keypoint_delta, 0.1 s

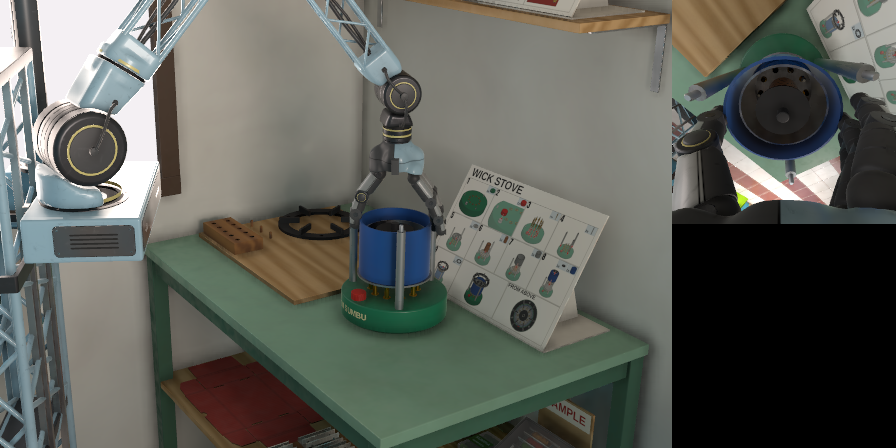R 131 704 1946, 1 100 1, 99 -1 -11, 143, tips 0 -85 177, 30 95 176, 0 81 179, -30 95 176. Base. Camera 1717, 0 34 94, 100 -1 0

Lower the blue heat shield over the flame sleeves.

R499501500516500498486500502t500509502i500501500m500485503r500500500 B500500500
